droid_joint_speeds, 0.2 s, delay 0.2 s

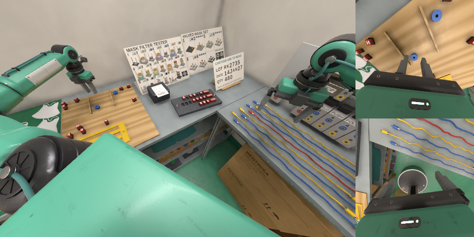R joints 98 37 -84 103 -82 99 -112, 560 -141 232, 0 0 -100, 0 -100 0, 110. L joints 112 102 -107 86 86 -94 4, 363 764 118, 0 -1 -100, 34 -94 1, 35. Torso joints 627. Base. Head 29 51. Camera 120 40 562, 55 31 -78, 49 -87 0

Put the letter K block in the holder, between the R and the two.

[0.01, 0.00, 0.01, -0.01, 0.01, 0.01, 0.00, 0.00, -0.14, 0.00, 0.22, -0.70, -0.07, 0.00, -0.23, 0.68, -0.007, 0.000, 0.000, 0.00, 0.00, 0.00]
